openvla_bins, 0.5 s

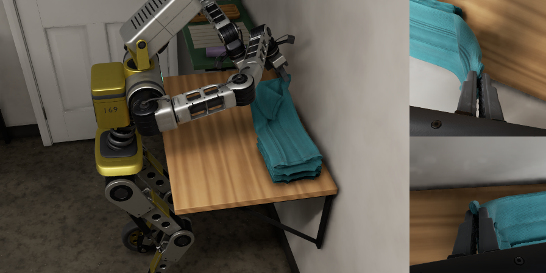R 300 -219 1778, 50 65 57, 30 49 -82, 5. L 168 -197 1759, 41 77 49, -20 -44 87, 5. Base. Camera 1186, 0 -78 -63

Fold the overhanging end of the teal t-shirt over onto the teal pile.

137 138 93 139 131 133 10 137 138 92 128 128 128 12 128 128 128
